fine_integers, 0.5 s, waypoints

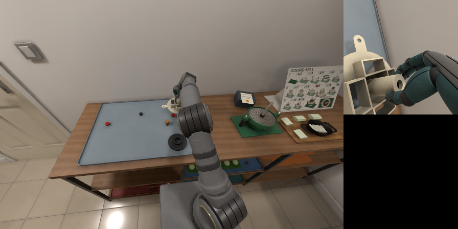R 655 38 142, 13 -22 -97, 87 50 0, 28, tips 13 17 105, 20 58 105, 5 58 105. Base. Head -6 47. Camera 20 150 661, 68 -7 -73, -10 -99 0
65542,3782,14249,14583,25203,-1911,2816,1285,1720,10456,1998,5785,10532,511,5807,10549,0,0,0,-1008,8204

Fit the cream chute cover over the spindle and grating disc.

65506,3777,14330,14597,25202,-1919,1307,1329,3269,10139,1902,5034,10347,484,4942,10244,-118,-13632,-1,-1033,8198
